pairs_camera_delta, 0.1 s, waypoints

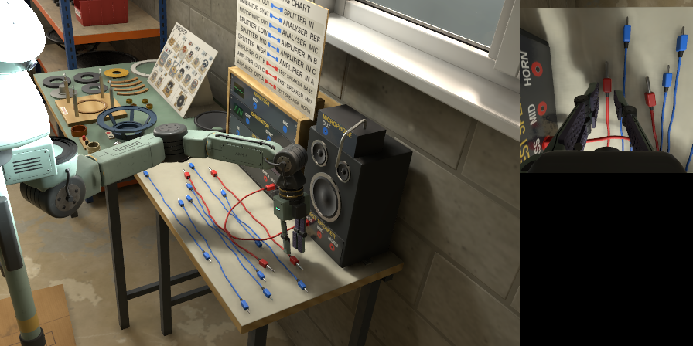R 89 196 1423, 5 93 36, -87 21 -45, 24. Base. Camera 954, 7 -85 -52

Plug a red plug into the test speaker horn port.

position x=-1 y=+7 z=+5 rotation rx=+0.4 ry=+0.1 rz=+0.0 | base forward=+0 left=+0 turn_left=+0.0
